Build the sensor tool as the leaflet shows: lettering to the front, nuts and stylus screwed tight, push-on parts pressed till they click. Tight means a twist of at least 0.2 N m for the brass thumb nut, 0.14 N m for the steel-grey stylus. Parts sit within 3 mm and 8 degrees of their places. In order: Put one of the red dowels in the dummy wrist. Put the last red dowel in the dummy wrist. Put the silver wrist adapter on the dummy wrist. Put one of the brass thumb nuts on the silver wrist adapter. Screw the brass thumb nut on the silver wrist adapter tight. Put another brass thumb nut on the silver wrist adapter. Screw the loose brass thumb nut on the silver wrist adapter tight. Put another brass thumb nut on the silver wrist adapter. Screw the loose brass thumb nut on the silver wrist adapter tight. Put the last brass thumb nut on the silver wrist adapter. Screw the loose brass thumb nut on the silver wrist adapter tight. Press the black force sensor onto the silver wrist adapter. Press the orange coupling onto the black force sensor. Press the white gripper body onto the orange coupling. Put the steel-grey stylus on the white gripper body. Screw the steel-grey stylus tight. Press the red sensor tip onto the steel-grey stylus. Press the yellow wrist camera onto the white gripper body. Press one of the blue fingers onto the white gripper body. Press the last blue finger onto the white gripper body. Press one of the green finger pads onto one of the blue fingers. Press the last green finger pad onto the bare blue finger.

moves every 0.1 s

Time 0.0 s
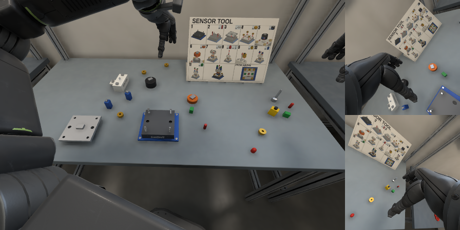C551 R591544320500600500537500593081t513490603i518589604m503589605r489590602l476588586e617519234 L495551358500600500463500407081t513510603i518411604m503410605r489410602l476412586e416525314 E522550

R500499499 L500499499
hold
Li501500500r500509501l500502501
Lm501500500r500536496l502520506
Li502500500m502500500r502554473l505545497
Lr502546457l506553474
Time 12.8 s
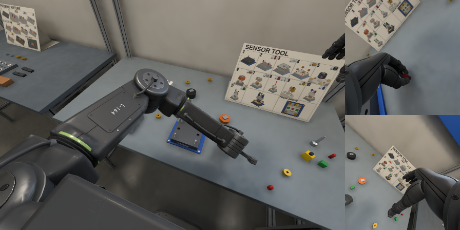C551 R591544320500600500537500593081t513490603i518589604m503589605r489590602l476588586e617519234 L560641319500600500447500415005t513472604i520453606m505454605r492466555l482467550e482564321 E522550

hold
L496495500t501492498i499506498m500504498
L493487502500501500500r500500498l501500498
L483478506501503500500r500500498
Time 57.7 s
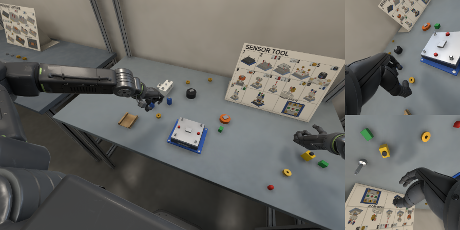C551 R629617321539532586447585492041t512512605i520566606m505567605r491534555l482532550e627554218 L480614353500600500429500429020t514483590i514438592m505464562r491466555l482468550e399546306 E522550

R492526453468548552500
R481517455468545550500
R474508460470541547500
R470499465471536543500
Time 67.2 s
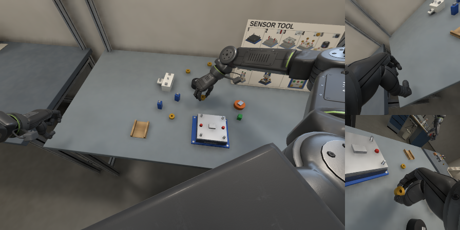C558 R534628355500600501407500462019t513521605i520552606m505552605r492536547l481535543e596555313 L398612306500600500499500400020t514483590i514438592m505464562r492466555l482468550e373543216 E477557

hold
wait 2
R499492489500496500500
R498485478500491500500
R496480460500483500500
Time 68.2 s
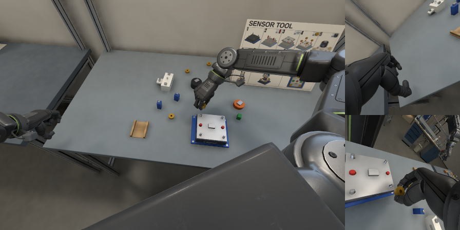C558 R531621336500600501423501436019t513521605i520552606m505552605r492536547l481535543e601553308 L398612306500600500499500400020t514483590i514438592m505464562r491466555l482468550e373543215 E477557

R492493428499468500500e503498497
R493499432499470500500e499498501
R494504441499475500500
R496510458499482500500
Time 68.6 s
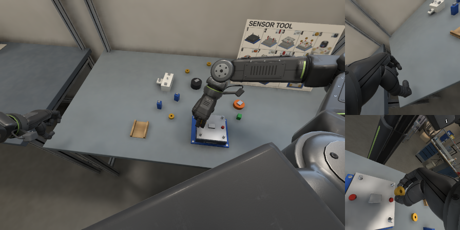C558 R529620317500600501444501417019t512521604i520552605m505552605r492536547l481535543e602553307 L398612306500600500499500400020t514483590i514438592m505464562r491466555l482468550e373543215 E477557

R498514475
R499512489499495500500
hold
hold
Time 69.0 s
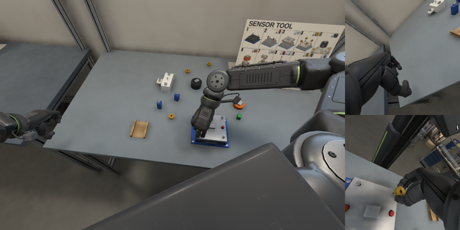C558 R528624309500600500455500411019t512521604i520552605m505552605r492536547l481535543e601554309 L398612306500600500499500400020t514483590i514438592m505464562r491466555l482468550e373543215 E477557

hold
hold
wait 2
R500501498
R499501497t503522493
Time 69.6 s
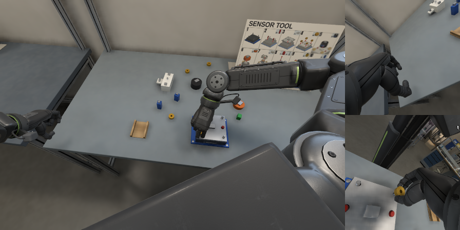C558 R528625309500600500455500411019t512521604i520552605m505552605r492536547l481535543e601554309 L398612306500600500499500400020t514483590i514438592m505464562r492466555l482468550e373543215 E477557

R499502497
R499502498
R500502499
R500503499
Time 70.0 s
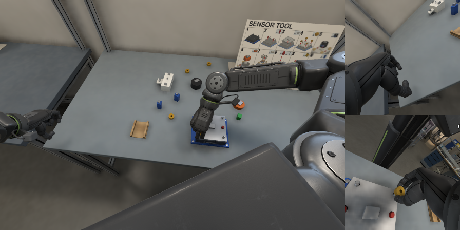C558 R528625308500600500455500411019t512521604i520552605m505552605r492536547l481535543e600554309 L398612306500600500499500400020t514483590i514438592m505464562r491466555l482468550e373543215 E477557

R501503499
R501503499
R501503499
R500504499
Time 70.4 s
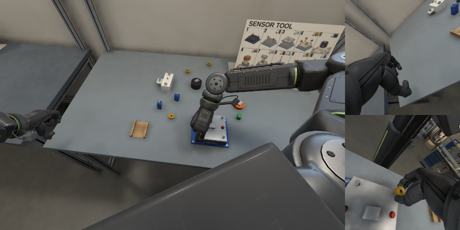C558 R528626308500600500455500411019t512521604i520552605m505552605r492536547l481535543e600555309 L398612306500600500499500400020t514483590i514438592m505464562r491466555l482468550e373543216 E477557

hold
hold
hold
R501501499
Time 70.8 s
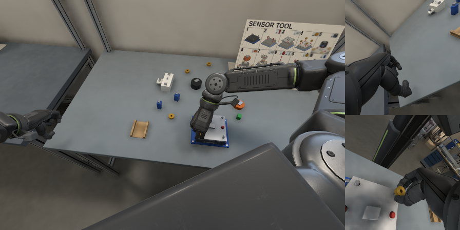C557 R528626308500600500455500411019t512521604i520552605m505552605r492536547l481535543e600555309 L398612306500600500499500400020t514483590i514438592m505464562r491466555l482468550e373543216 E477557

R501499499
R501498500
R501498500
Rt504522493i498489496
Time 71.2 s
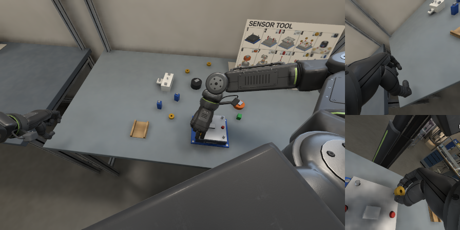C558 R528626308500600500455500411019t512521604i520552605m505552605r492536547l481535543e600555309 L398612306500600500499500400020t514483590i514438592m505464562r491466555l482468550e373543215 E477557

hold
R500500499
hold
R500502499
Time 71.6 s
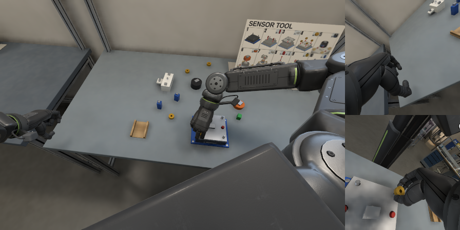C558 R528626308500600500455500411019t514521605i521552605m505552605r492536547l481535543e600555309 L398612306500600500499500400020t514483590i514438592m505464562r491466555l482468550e373543215 E477557

R501502499
R501503499
R501504499
hold
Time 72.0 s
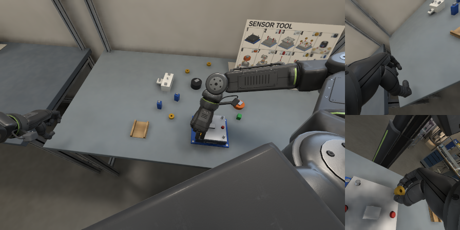C557 R528626308500600500455500411019t514521605i521552605m505551605r492536547l481535543e600555309 L398612306500600500499500400020t514483590i514438592m505464562r491466555l482468550e373543216 E477557

hold
Rt501522493m500492497
hold
hold
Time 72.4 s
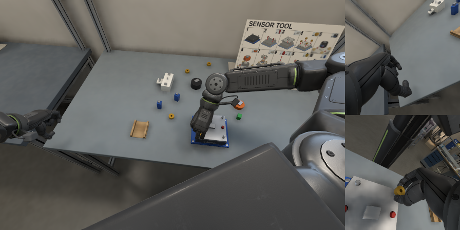C557 R528627308500600500455500411019t514521605i521552605m506552605r492536547l481535543e600555309 L398612306500600500499500400020t514483590i514438592m505464562r491466555l482468550e373543216 E477557

R500502499
R500501499
hold
R500501498
R501502498
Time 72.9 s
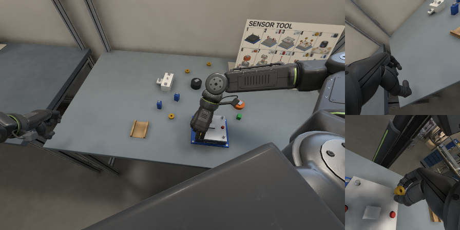C558 R528626308500600500455500411019t514521605i521552605m506552605r492536547l481535543e600555309 L398612306500600500499500400020t514483590i514438592m505464562r491466555l482468550e373543216 E477557

R502502498
R502502499
R502502500
R502502501
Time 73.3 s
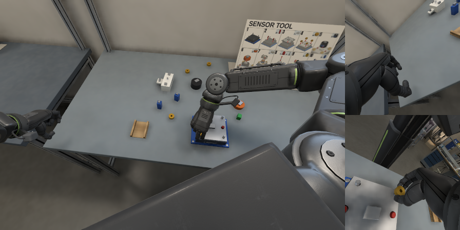C558 R528626308500600500455500411019t514521604i521552605m506552605r492536547l481535543e601555309 L398612306500600500499500400020t514483590i514438592m505464562r491466555l482468550e373543216 E477557

R501502501
R500502501
hold
R499501500
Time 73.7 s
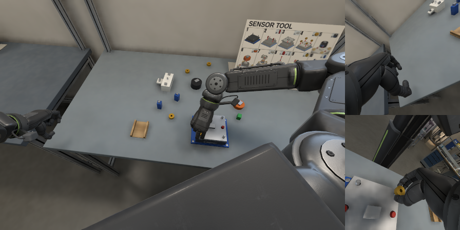C557 R528626309500600500455500411019t513521604i521553605m506552605r492536547l481535543e600555309 L398612306500600500499500400020t514483590i514438592m505464562r491466555l482468550e373543216 E477557

hold
R499502499
R499502498t500522493
R500502498
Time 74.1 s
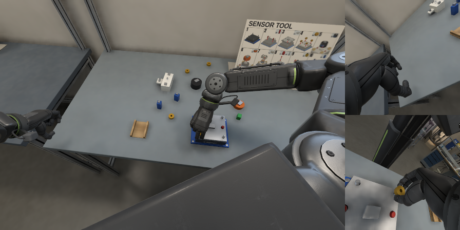C558 R528626309500600500455500411019t514521604i521553605m506552605r492536547l481535543e600555309 L398612306500600500499500400020t514483590i514438592m505464562r491466555l482468550e373543216 E477557

R501502499
R501503499
hold
hold
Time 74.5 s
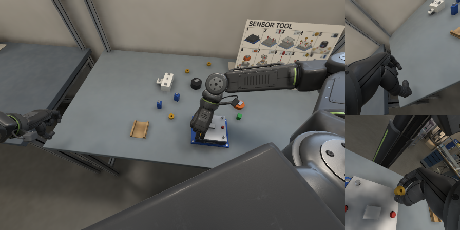C557 R528627308500600500455500411019t513521604i521552605m506552605r492536547l481535543e600555309 L398612306500600500499500400020t514483590i514438592m505464562r491466555l482468550e373543216 E477557

hold
R500500500
R500498499
R500495499
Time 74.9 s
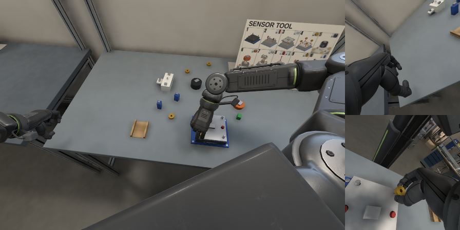C558 R528626308500600500455500411019t512521604i521552605m506552606r492536547l481535543e600555309 L398612306500600500499500400020t514483590i514438592m505464562r491466555l482468550e373543216 E477557

R500494499
R501494499
Rt503522493m499490496
hold
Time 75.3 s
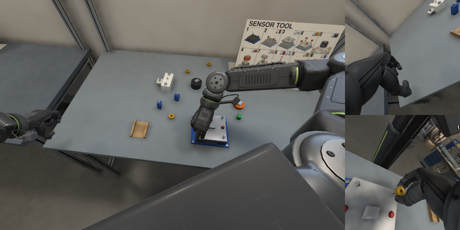C558 R528625308500600500455500411019t511521604i521552605m506553606r492536547l481535543e601555309 L398612306500600500499500400020t514483590i514438592m505464562r491466555l482468550e373543215 E477557

hold
hold
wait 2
R500500500
R500500501
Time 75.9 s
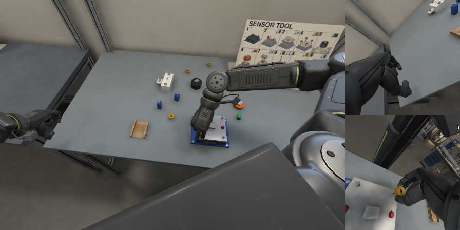C558 R528625308500600500455500411019t512521604i521552605m505553606r492536547l481535543e601554309 L398612306500600500499500400020t514483590i514438592m505464562r491466555l482468550e373543215 E477557

R500501501t504522493m499489495
hold
R500502500
R500503499
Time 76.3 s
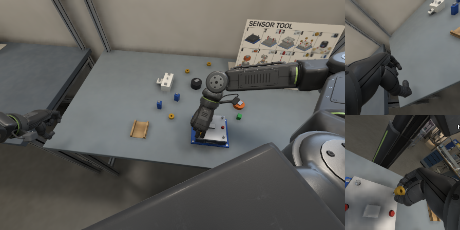C558 R528625309500600500455500411019t513521604i521552605m504552605r492536547l481535543e600555309 L398612306500600500499500400020t514483590i514438592m505464562r491466555l482468550e373543215 E477557

R501504499
R501504499
R501503499
R500502499
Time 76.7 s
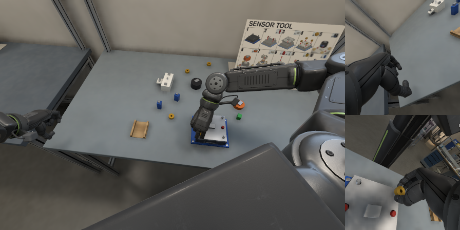C558 R528627309500600500455500411019t513521604i521552605m504552605r492536547l481535543e600555309 L398612306500600500499500400020t514483590i514438592m505464562r491466555l482468550e373543215 E477557

hold
R500501499
hold
hold
hold
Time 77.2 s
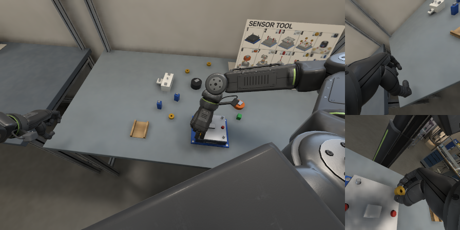C558 R528627309500600500455500411019t513521604i521552605m504552605r492536547l481535543e600555309 L398612306500600500499500400020t514483590i514438592m505464562r491466555l482468550e373543215 E477557

R501501500
R501504500
R501506501
R500506501500503500500
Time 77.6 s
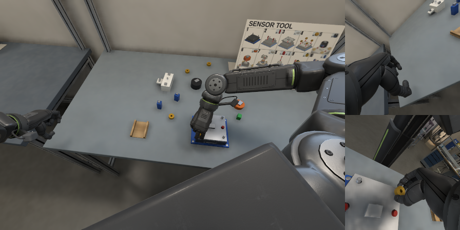C558 R528628309500600500455500411019t513521604i521553605m504552605r492536547l481535543e600556309 L398612306500600500499500400020t514483590i514438592m505464562r491466555l482468550e373543216 E477557

R500504500500518500500
R501503500501537500500t501522493i497488496m501491496
R501501500501555500500
R501500500501565500500
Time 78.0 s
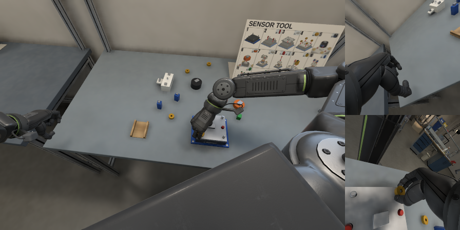C558 R528629309501600501425501434019t513521604i520553605m505553605r492536547l481535543e605555304 L398612306500600500499500400020t514483590i514438592m505464562r491466555l482468550e373543216 E477557

R501500500500569501500
R501500500500567501500
R501500500500560502500
R501500499500550502500
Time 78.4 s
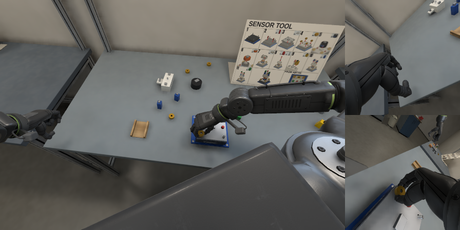C557 R528629310502600500400502498019t512522604i520553605m506553605r492536547l481535543e613553293 L398612306500600500499500400020t514483590i514438592m505464562r491466555l482468550e373543216 E477557

R501499499501533502500
hold
R501500499500507501500
hold
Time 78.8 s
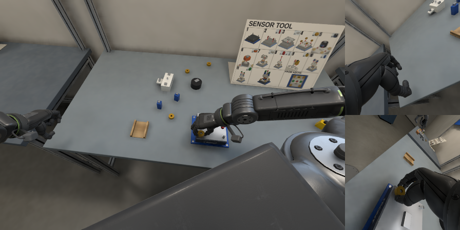C558 R528629309500600500402500520019t512522604i520553605m506553606r492536547l481535543e615552289 L398612306500600500499500400020t514483590i514438592m505464562r491466555l482468550e373543216 E477557

R501500499500501500500
hold
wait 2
R501499499t502516495i499490497m500492497
R501498499t501506499i500497499m500497499
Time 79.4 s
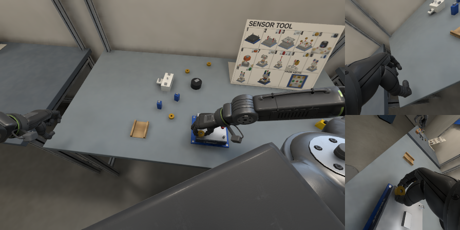C558 R528629309500600500402500520019t512522604i520553605m506553606r492536547l481535543e615552289 L398612306500600500499500400020t514483590i514438592m505464562r491466555l482468550e373543216 E477557

R501498499500499500500t500499500i500501500m500501500
R501498499500497500500t500499500m500501500
R501499499500486500500t500498500i499502500m500502500
R501499499500473499500t500498500i499502500m500502500
